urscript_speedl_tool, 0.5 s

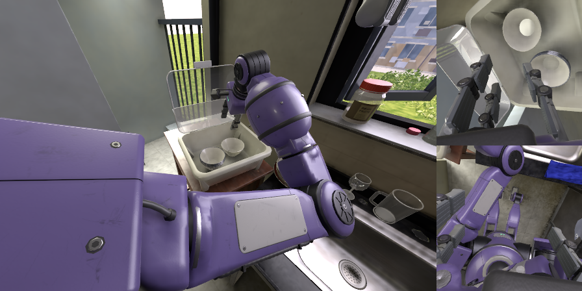R 153 2 75, 0 100 0, 67 0 -74, 128. L 56 302 525, -11 87 49, 17 50 -85, 46. Camera 560, 0 64 77, 100 0 0

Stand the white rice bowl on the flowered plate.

speedl(in_tool([0.000, 0.000, 0.000, 0.00, 0.00, 0.00]), a=5) # right
rq_move(0) # right
speedl(in_tool([0.043, 0.136, 0.140, -0.14, 0.09, 0.13]), a=5) # left
rq_move(164) # left
